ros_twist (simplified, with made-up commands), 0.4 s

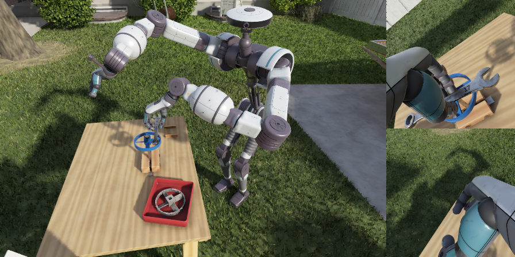R 930 -256 1244, 58 -3 -82, -24 -96 -13, 30, tips 24 23 135, 24 93 137, 9 54 93. L 727 12 1112, 3 -1 -100, -85 52 -3, 14, tips 19 -41 152, 30 -74 154, 6 -76 154. Base. Camera 1174 859 1786, -51 -63 -59, -78 62 1

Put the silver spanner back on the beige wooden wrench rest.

right_twist: {linear: {x: 0.000, y: 0.000, z: 0.000}, angular: {x: 0.00, y: 0.00, z: 0.00}}
right_gripper: {position: 0.031}
right_thumb: {thumb_x: 0.000, thumb_y: 0.000, thumb_z: 0.000}
right_index: {index_x: 0.000, index_y: 0.000, index_z: 0.000}
right_middle: {middle_x: 0.000, middle_y: 0.000, middle_z: 0.000}
left_twist: {linear: {x: -0.173, y: -0.170, z: -0.001}, angular: {x: 0.00, y: -0.01, z: -0.05}}
left_gripper: {position: 0.001}
left_thumb: {thumb_x: 0.000, thumb_y: 0.000, thumb_z: 0.000}
left_index: {index_x: 0.000, index_y: 0.000, index_z: 0.000}
left_middle: {middle_x: 0.000, middle_y: 0.000, middle_z: 0.000}
cmd_vel: {linear: {x: 0.000, y: 0.000}, angular: {z: 0.000}}
